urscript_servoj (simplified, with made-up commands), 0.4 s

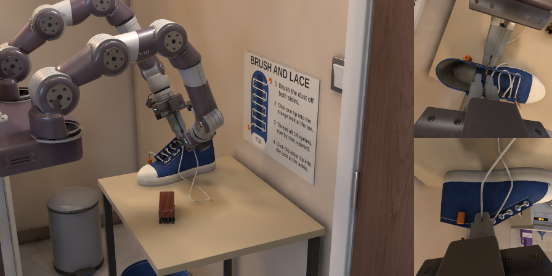R joints 5 62 7 92 81 52 7, 520 -53 114, 16 77 -62, -97 0 -24, 2. L joints -14 46 11 96 70 21 -140, 519 -2 138, 22 -41 -89, -98 -6 -21, 8. Torso joints 793. Base. Camera -353 -1557 782, 50 80 -35, 85 -53 -1
right: servoj([0.0826, 1.0774, 0.1197, 1.5994, 1.4142, 0.9061, 0.1202])
right: rq_move(249)
left: servoj([-0.2404, 0.8056, 0.1954, 1.6718, 1.2195, 0.3738, -2.4516])
left: rq_move(232)
set_torso([0.793])
set_base([0.000, 0.000, 0.0000])

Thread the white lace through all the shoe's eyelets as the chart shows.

right: servoj([0.0832, 1.0767, 0.1200, 1.6004, 1.4146, 0.9064, 0.1190])
right: rq_move(255)
left: servoj([-0.1927, 0.8495, 0.2885, 1.5690, 1.3928, 0.5142, -2.7297])
left: rq_move(230)
